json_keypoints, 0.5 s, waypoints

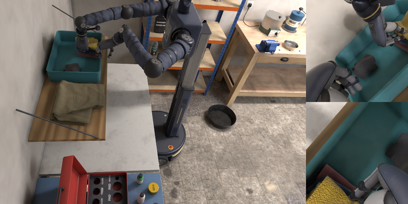R 650 -37 1179, 1 -64 -77, -1 77 -64, 1, tips 15 31 125, 25 45 124, 5 48 126, -13 47 122, -27 49 110. L 517 164 1278, 8 -2 -100, -98 17 -8, 32, tips 15 -23 124, 21 -70 126, 4 -70 125, -13 -71 122, -27 -73 109. Base. Camera 466 1380 2204, -16 -66 -73, -99 10 13
{"right": {"points": [648.8, 40.0, 1270.8, 650.0, -44.7, 1185.3, 649.8, -28.7, 1171.9], "thumb": [14.9, 30.6, 125.2], "index": [24.5, 45.4, 124.0], "middle": [5.1, 47.6, 125.6], "ring": [-12.8, 47.3, 121.7], "little": [-27.2, 48.8, 109.5]}, "left": {"points": [506.7, 165.9, 1398.0, 491.1, 168.5, 1276.2, 542.4, 159.6, 1280.6], "thumb": [15.1, -23.0, 124.1], "index": [20.7, -70.1, 125.6], "middle": [3.9, -70.3, 125.2], "ring": [-12.6, -70.7, 121.9], "little": [-27.3, -73.3, 109.2]}, "base": [0.0, 0.0, 0.000]}

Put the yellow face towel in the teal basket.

{"right": {"points": [647.8, 41.0, 1266.5, 649.4, -40.7, 1178.0, 649.2, -24.9, 1165.7], "thumb": [17.2, 58.0, 115.2], "index": [19.8, 36.2, 119.6], "middle": [5.0, 40.9, 121.8], "ring": [-12.7, 47.3, 121.6], "little": [-28.0, 49.5, 108.7]}, "left": {"points": [506.8, 165.2, 1398.0, 491.3, 167.9, 1276.3, 542.3, 159.0, 1280.7], "thumb": [14.7, -22.5, 124.3], "index": [20.5, -70.0, 124.8], "middle": [4.7, -69.7, 125.3], "little": [-27.2, -73.3, 109.2]}}
